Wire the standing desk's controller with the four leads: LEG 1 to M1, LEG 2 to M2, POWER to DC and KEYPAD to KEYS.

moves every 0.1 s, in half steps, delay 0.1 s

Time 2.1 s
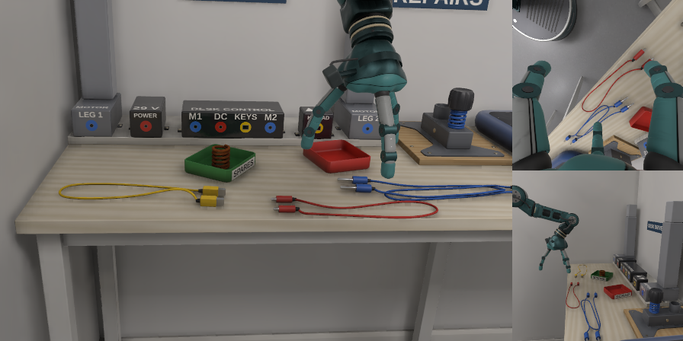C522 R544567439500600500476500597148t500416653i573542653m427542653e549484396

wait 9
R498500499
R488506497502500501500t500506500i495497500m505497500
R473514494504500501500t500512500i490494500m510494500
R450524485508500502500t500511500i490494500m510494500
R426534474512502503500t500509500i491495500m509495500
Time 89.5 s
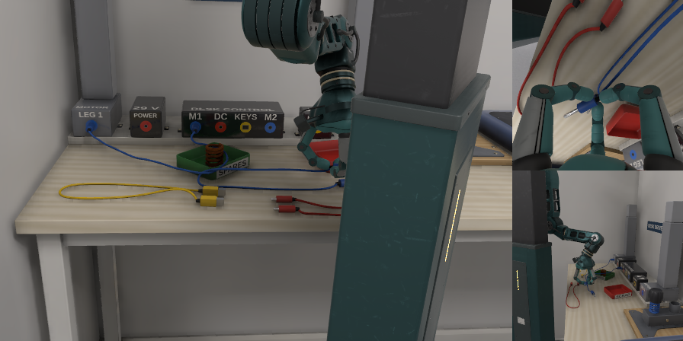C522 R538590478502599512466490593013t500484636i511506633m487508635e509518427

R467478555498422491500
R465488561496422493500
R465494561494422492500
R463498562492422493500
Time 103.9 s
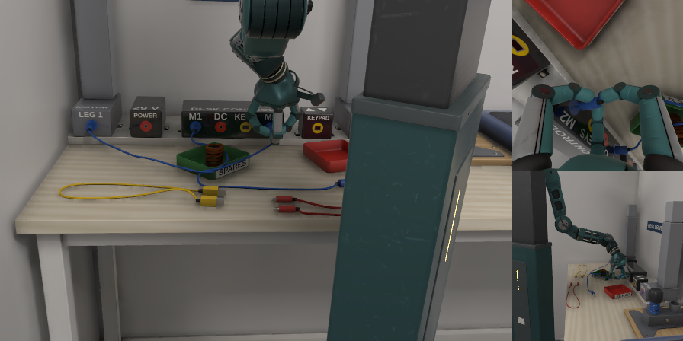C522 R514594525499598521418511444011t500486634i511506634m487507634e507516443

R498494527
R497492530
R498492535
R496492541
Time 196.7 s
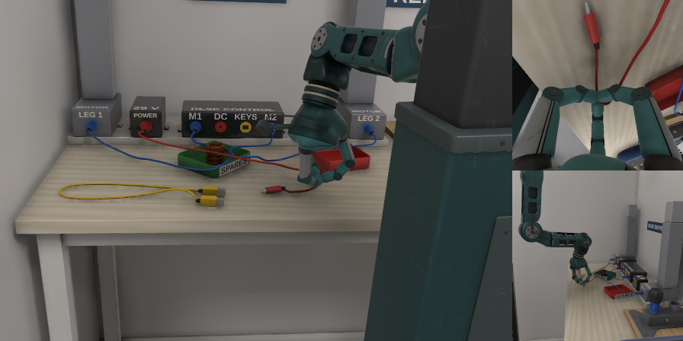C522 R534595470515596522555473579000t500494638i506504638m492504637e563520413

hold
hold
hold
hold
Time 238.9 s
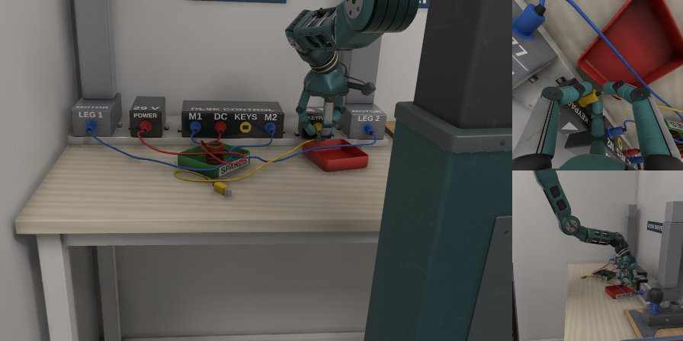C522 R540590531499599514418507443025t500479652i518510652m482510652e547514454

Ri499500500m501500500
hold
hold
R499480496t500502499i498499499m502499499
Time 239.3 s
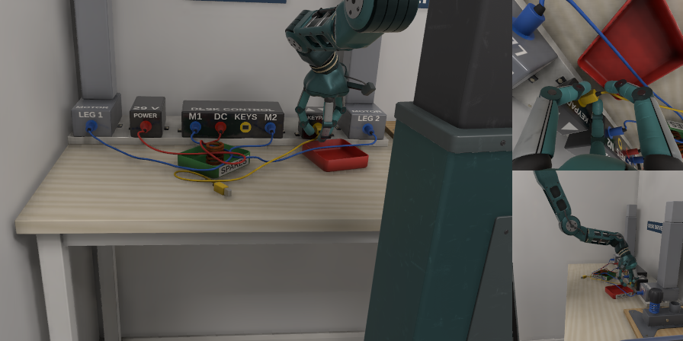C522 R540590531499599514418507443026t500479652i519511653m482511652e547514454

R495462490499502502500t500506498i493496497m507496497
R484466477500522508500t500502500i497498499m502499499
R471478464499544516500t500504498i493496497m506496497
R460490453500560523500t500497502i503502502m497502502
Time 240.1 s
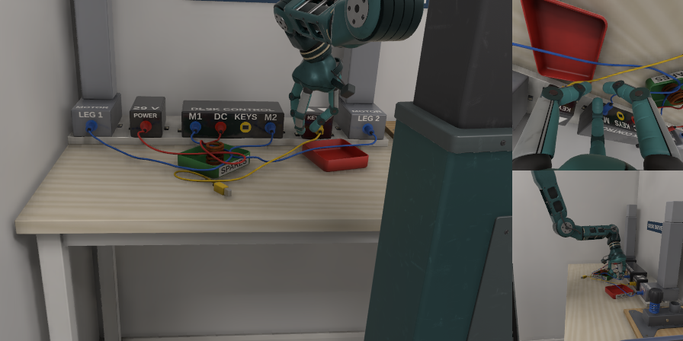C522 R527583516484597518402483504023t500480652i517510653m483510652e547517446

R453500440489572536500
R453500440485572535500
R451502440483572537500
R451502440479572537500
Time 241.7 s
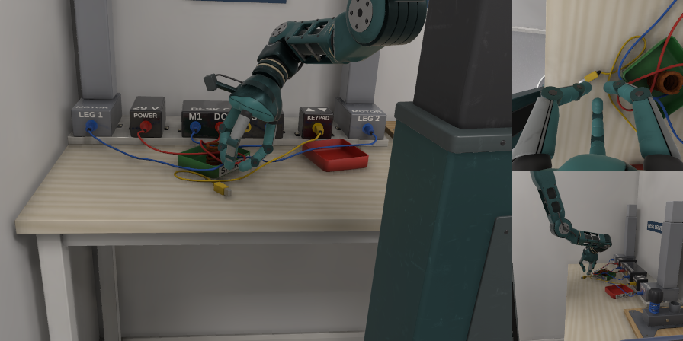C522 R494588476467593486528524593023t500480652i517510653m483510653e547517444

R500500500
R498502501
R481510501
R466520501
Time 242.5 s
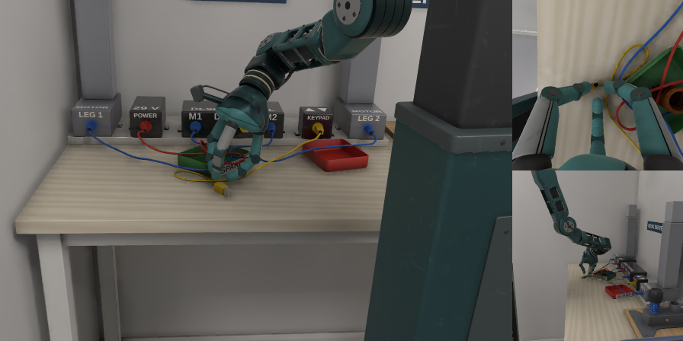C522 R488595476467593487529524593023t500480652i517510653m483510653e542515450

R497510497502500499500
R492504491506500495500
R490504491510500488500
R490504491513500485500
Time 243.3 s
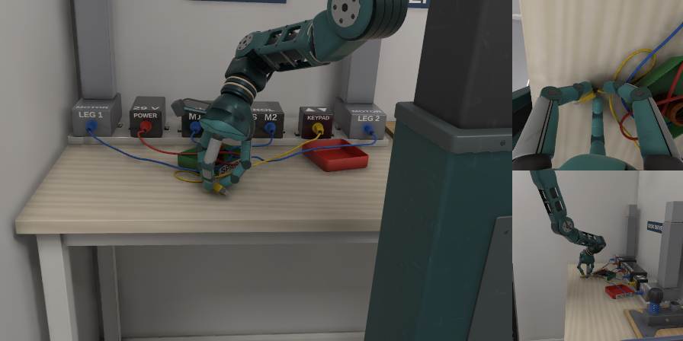C522 R485597473481598498531508595022t500480652i516509652m484509652e539516445

R490506493504500474500m506496497
R490504493503500476500t500505499i495497498m506496498
Rm505497499
R499500498501500496500i497498499
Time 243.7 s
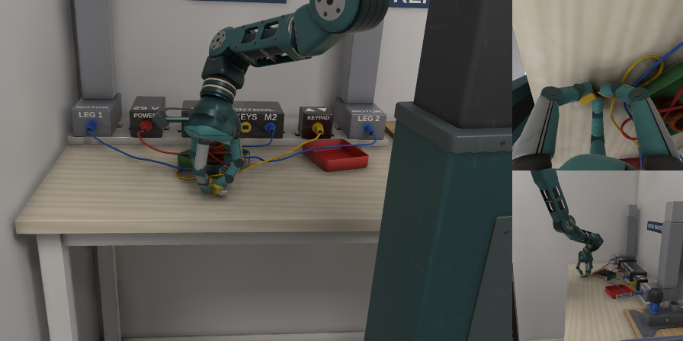C522 R483598472499600500531500595015t500481652i512507650m487508651e533513447

hold
Rt500505498i496498499m505497498
hold
R500502500
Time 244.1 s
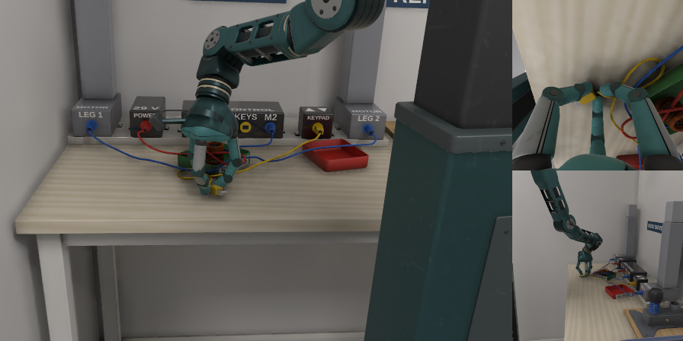C522 R483598472500600501531499595015t500481652i511506650m487507651e533513447

hold
Rt500507497i495497498m506496497
Rt500508497i494496497m508496496
Rt500509496i492496496m509495495
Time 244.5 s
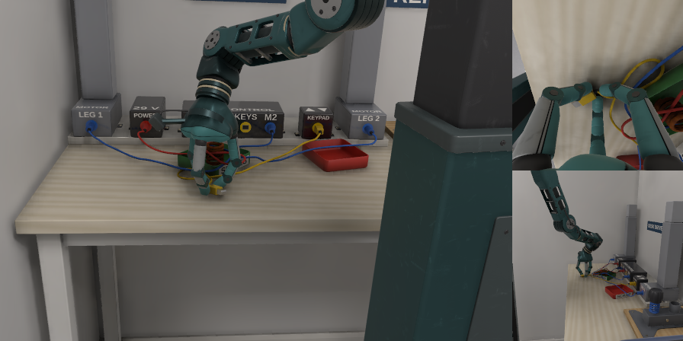C522 R483598472500600501531499595014t500481652i510506650m487507651e533513447

Ri494497497m508495496
Rt500505498i500500499m503498499
Rt500500499i506503502m497502501
R503500497t500499500i507504502m495503501
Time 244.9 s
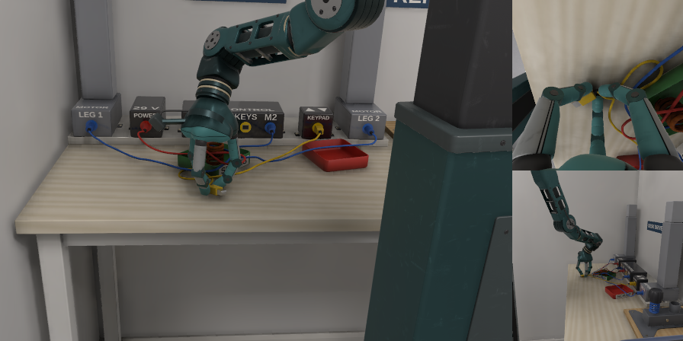C522 R483598472500600501531499595014t500481652i511506650m487507651e533513447

R504502495t500499500i507504502m495503501
R501502496m496502501
R501500498t500499501i502501501m499501501
Rt500501501i498499501m501499501
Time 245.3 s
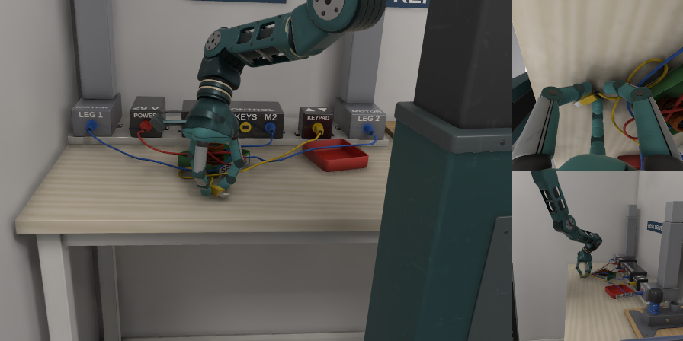C522 R484598471500600501531499595023t500481652i518510652m483510652e533514446

Rt500504500i496498500m504498500
Rt500505500i495497500m504497500
Rt500503499i497498498m503498498
Rt500506496i492495495m509495495
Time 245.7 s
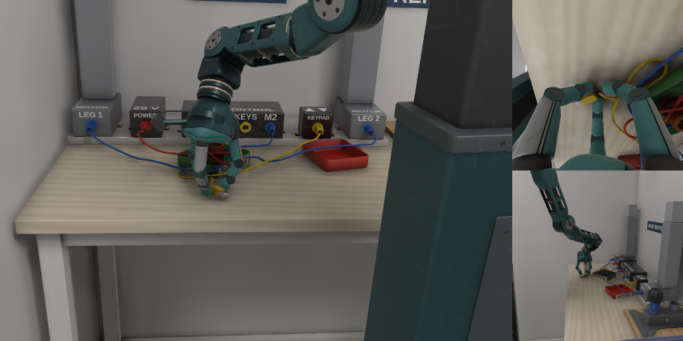C522 R484598471500600501531499595018t500483653i514508653m484509653e534514446

Rt500511494i487493492m515491491
Rt500514494i486492492m517490491
Rm516491492
hold
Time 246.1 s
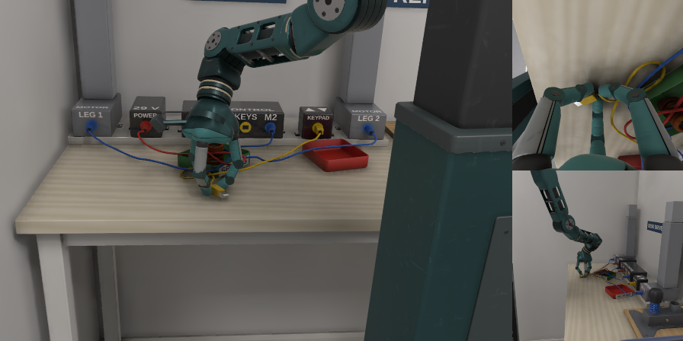C522 R484598471500600501531500595012t500484652i509505649m486508651e533514446

hold
hold
R502482501
R506462502501496502500
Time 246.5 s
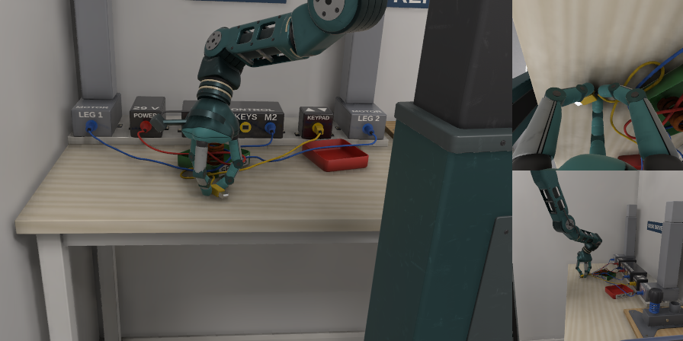C522 R484597471500600501531500595012t500484652i509505649m486508652e534514445

R515456506510484507500t500511495i492495496m514492493
R523460513519468512500t500510495i493496496m512493494
R529460521527450516500t500511495i491495496m514492493
R533460529533436516500t500513494i490494494m515491492
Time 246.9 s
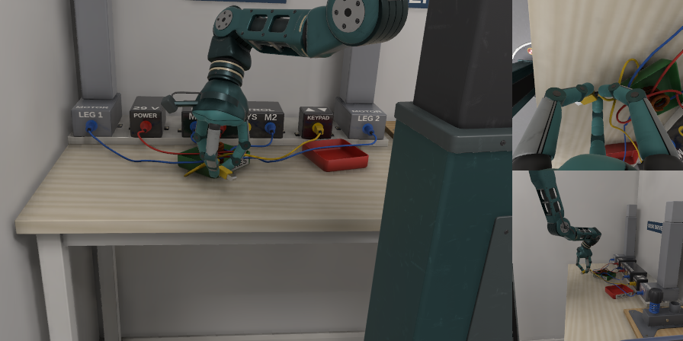C522 R488587474489599512508489599012t500484652i509505650m486508652e542518439

R533464537536432511500t500513493i489493493m516491491
R531472545538430505500
R528478554538428499500
R527484558534428491500
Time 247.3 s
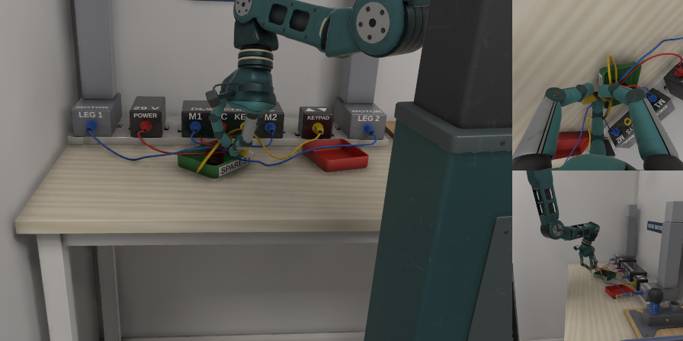C522 R495581484472592529459462583012t500484652i509505650m486508652e548519434

R524490561527428485500
R519494564521426477500
R516498565516426473500
R514504565512426472500
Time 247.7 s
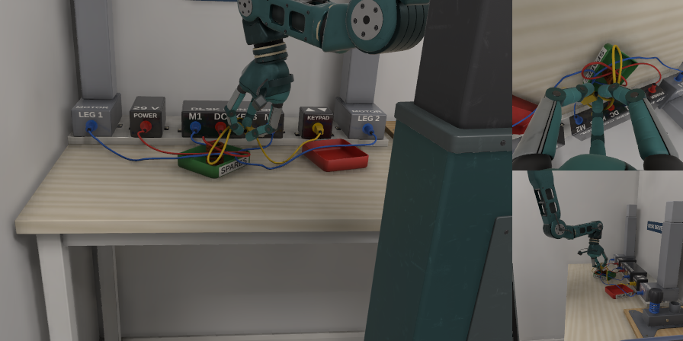C522 R499579498469591527418460541012t500484652i509505649m486508652e545518439

R510510564510426472500
R507516562510426474500
R501524559509424476500
R499530554506424479500
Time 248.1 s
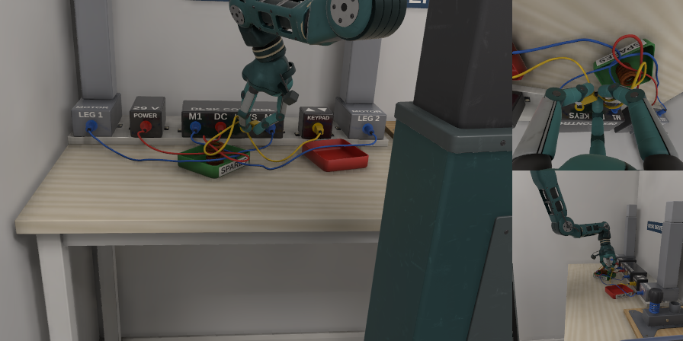C522 R501583512475595518404477486012t500484652i509505649m486508652e539515447

R495530546503432482500
R491528537501442484500
R493522525498458487500
R495512515495474490500
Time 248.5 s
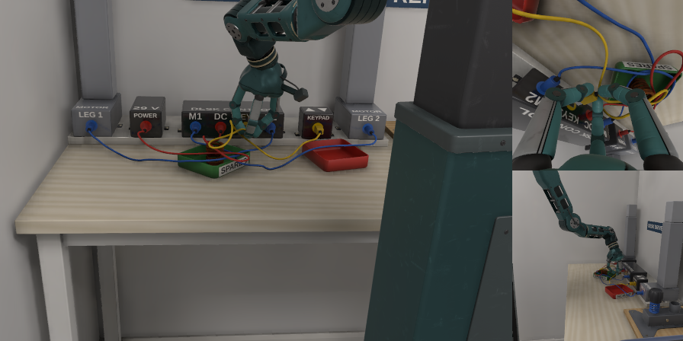C522 R500589520481598507417488446012t500484652i509505649m486508652e534511455

R498504506495488494500t500511495i491495496m514492493
Rt500509496i494496497m512493494
hold
hold
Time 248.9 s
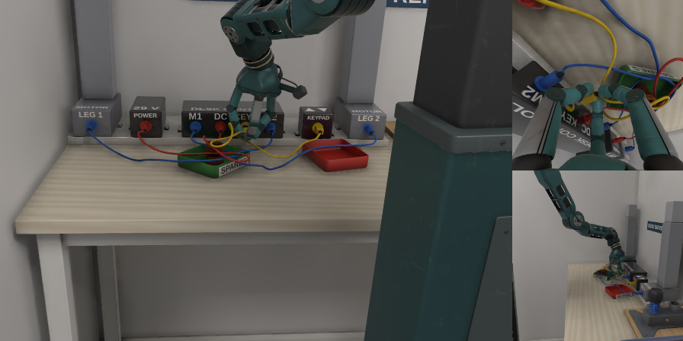C522 R500589520484599504420489441012t500484652i509505650m486508652e533509457

hold
R498502508501502502500
R497504516
R499502518499502502500
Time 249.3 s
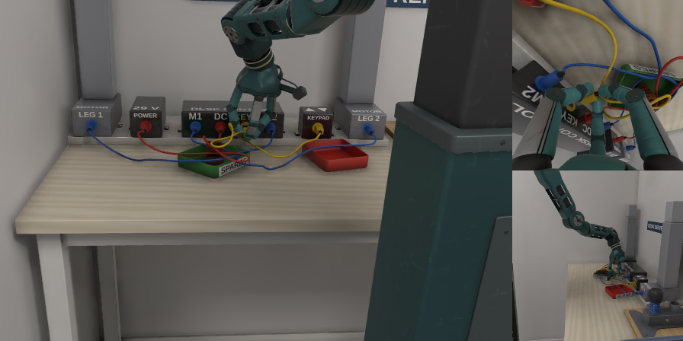C522 R500590522483598505419489442012t500484652i509505650m486508652e532508459

R499500516
R498500514
R499500510
R500500508
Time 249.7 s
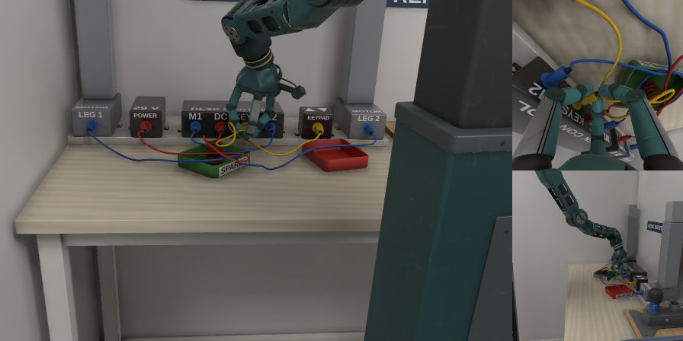C522 R500590525482598504419488443012t500484652i509505650m486508652e531506462

Rt500511495i491495495m513492493
Rt500512494i490494494m515491492
Rt500514494i488493493m516491491
hold
R500496508
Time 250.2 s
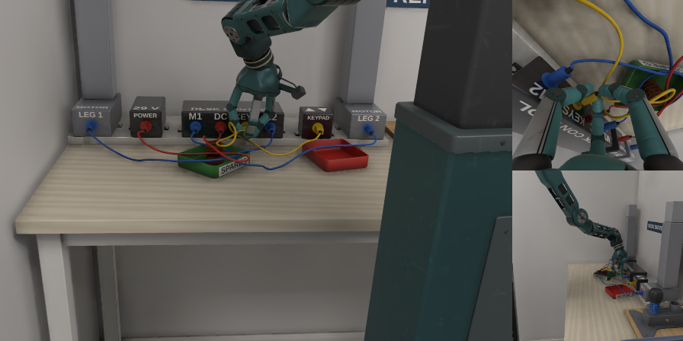C522 R500590525482598504419488442012t500484653i509505650m486508652e530506462

R499494512t500514493m517490491
R497494516
R499496516
hold
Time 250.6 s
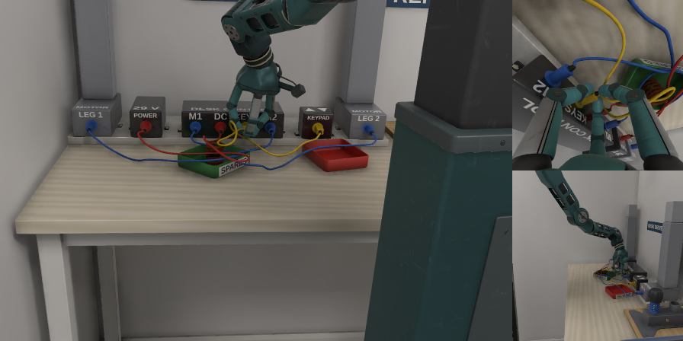C522 R500590526482598504419488442012t500484653i509505650m486508652e530505464

R498496514
hold
hold
Rt500518491i483490489m521488487
R495496517t500528482i472484476m533481473
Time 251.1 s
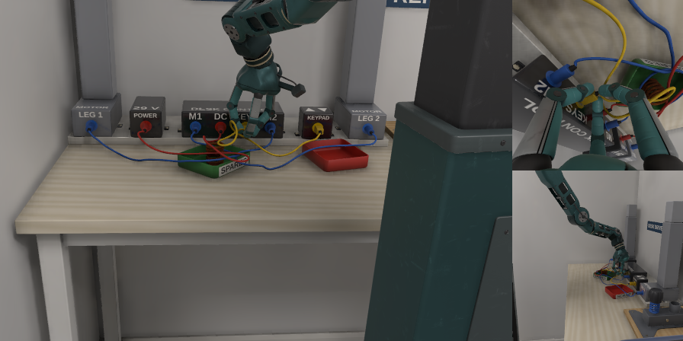C522 R500589526483598504419488442012t500485653i509505650m486508652e530505464

R494496521t500535474i464479464m540477461
R495494524t500535474m541477461
R494492527
R493492531
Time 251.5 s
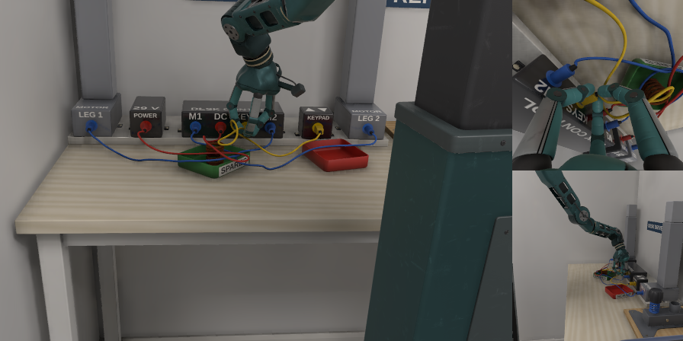C522 R500590526483599503419488442009t500486652i508505649m487508651e529503466

R492492533
R492492533
R492490535
R491488537
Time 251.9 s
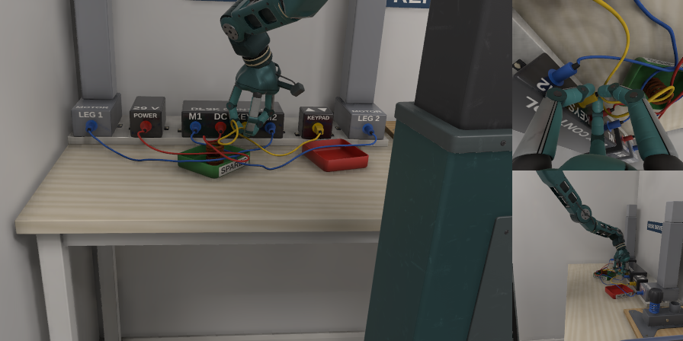C522 R499590527484599502419488443010t500486652i508505649m487508651e528501468

R492488541
hold
R500506508500500500500
hold
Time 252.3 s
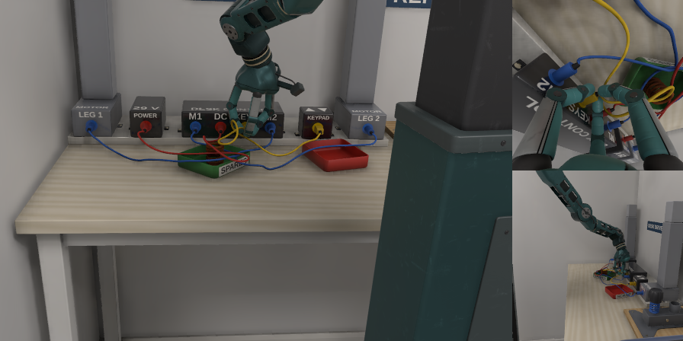C522 R499590527484599503419488443009t500486652i508504649m487508651e527501468

hold
hold
hold
hold
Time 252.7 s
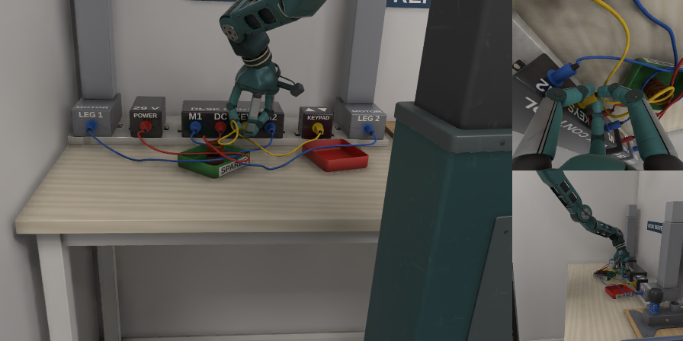C522 R500590527484599502419488443009t500486652i508504649m487508651e527501468

R500504506
R499502502
R500502500
R499502498t500534475i466480466m540477462
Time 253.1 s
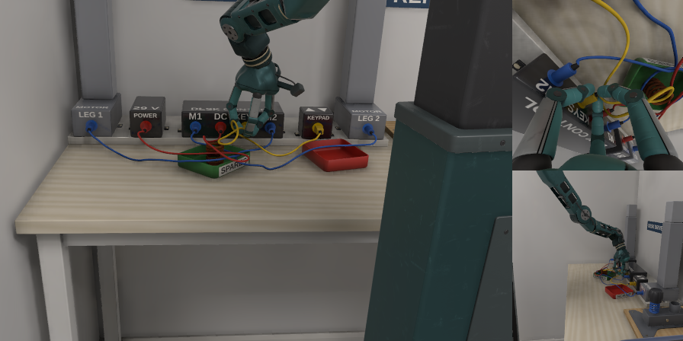C522 R500590527484599502419488443009t500486652i507504649m487508651e528503466

R499502496498500499500t500526483i474485478m532481474
Rt500508495i493496495m513492492
Rt500495500i509505503m497502500
Rt500494501i511507504m495503501
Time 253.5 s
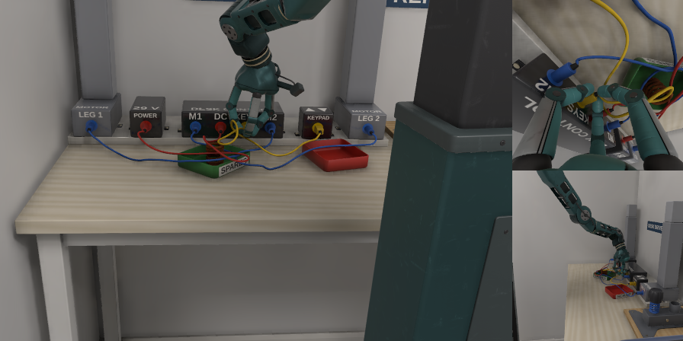C522 R499590527484599502419488443012t500483652i509505649m486508651e528503466

Rt500495501i512507504m495503501
Rt500496501i507504502m496502501
Rt500499500i502501500m499501500
R501500502
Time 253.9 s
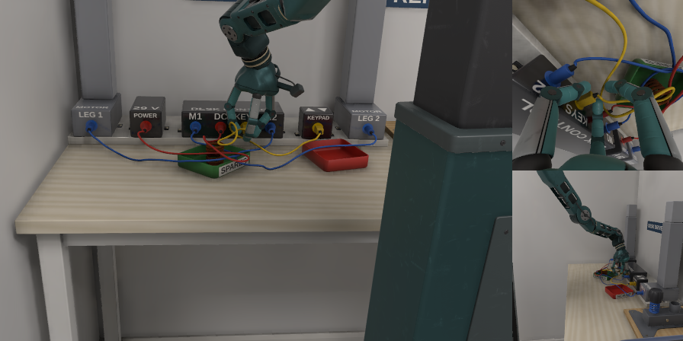C522 R499590526484599502419488443028t500478653i519511653m481511652e528503466

Rt500501500i499499500
Rt500501500
R500496500t500498500i501501500m498501500
R501480498t500497500
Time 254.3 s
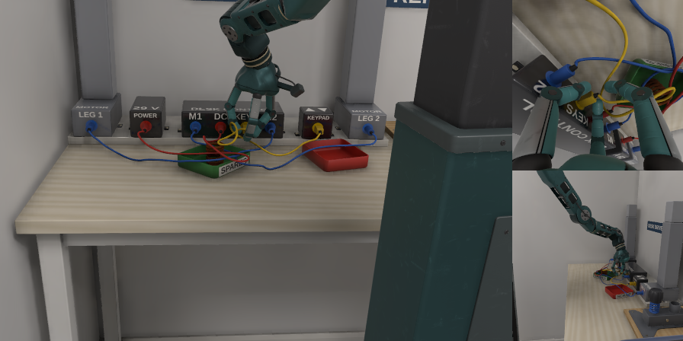C522 R500590526484599502419488443027t500479653i519511653m481511652e528503466

R505464491
R515454477504500499500t500499500
R528450462511500497500
R541448447520502496500
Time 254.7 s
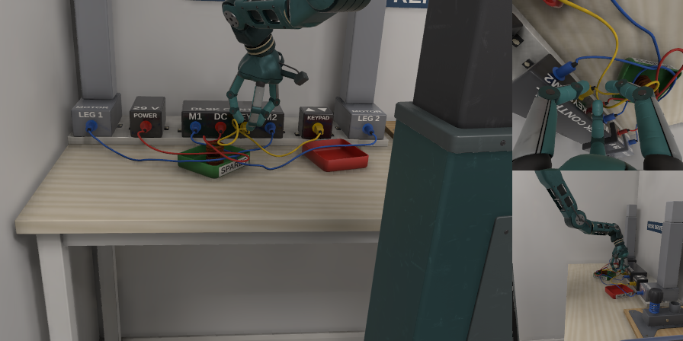C522 R503581522485599506419491442030t500476653i520511653m480512652e535511455

R550448436525502493500
R554448428529502492500
R557446427532502491500
R556448431530504490500
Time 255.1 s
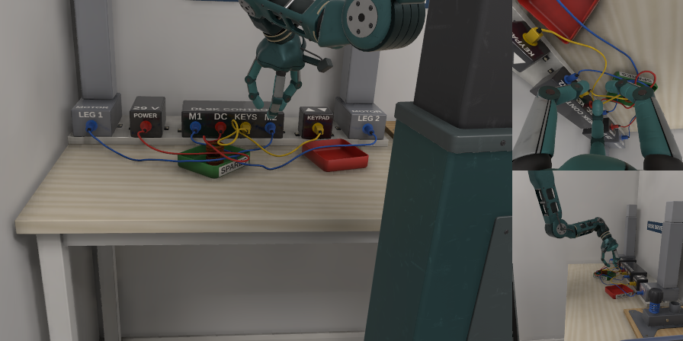C522 R514568508491596527418508443031t500476653i520511653m480512652e549520433

R551452440528504491500
R538464455521502494500
R526478470514500496500
R513490485507500498500
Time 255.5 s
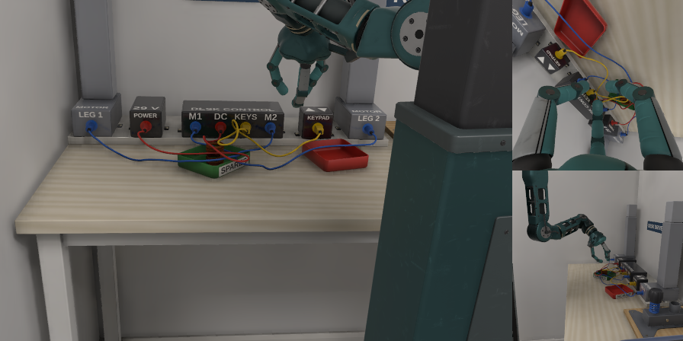C522 R523560498495590543418521447031t500476653i520511653m480512652e560521421

R504496495
hold
hold
hold
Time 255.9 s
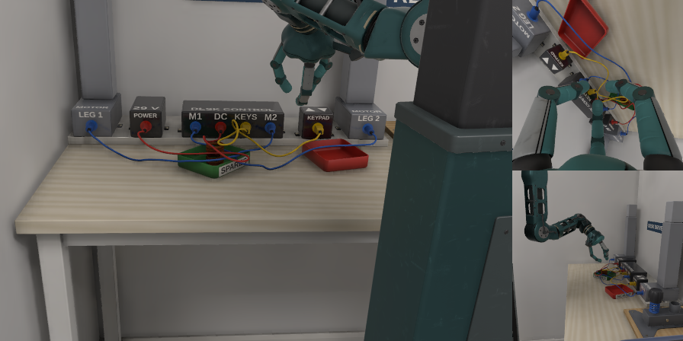C522 R524559498496590543418521448031t500476653i520511653m480512652e561521420

hold
hold
hold
hold
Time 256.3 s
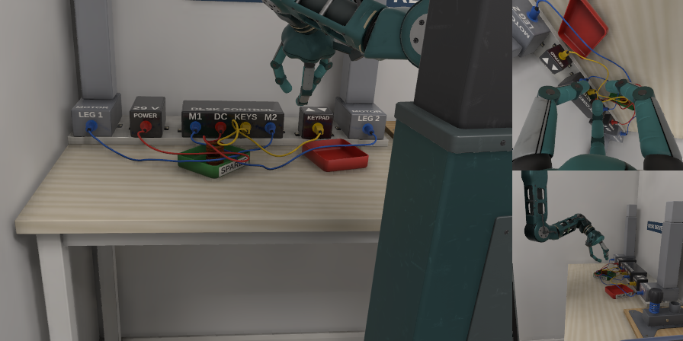C522 R524559497496590543418521448031t500476653i520511653m480512652e561521420

hold
hold
hold
hold
